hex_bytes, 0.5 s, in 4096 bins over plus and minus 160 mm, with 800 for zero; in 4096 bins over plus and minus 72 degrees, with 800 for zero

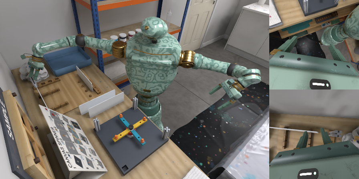R -694 756 905, -32 83 -45, -82 0 57, 44. L 498 660 636, -56 83 -3, -7 -1 100, 110. Base. Camera 934, 3 68 73, 100 -4 0

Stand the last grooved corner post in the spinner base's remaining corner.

77DBE17A371580295A9A3800800800800800800000800800800
